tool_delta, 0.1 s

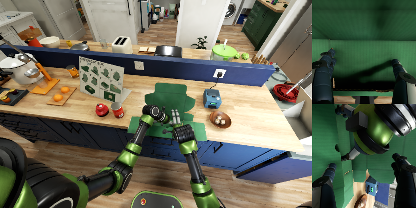R 114 687 434, -5 45 89, -2 -89 45, 126, tips 0 -76 145, 12 74 147, -12 74 147. L 48 783 478, 3 95 30, 98 3 -19, 126, tips 0 75 145, 12 -74 147, -12 -74 147. Base. Head 8 50. Camera 1711, 0 77 64, 100 0 0

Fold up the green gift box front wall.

R498495507497500499500t500498500i500500500m500500500 L495499508502499502492t500493502m500504501 B500500500
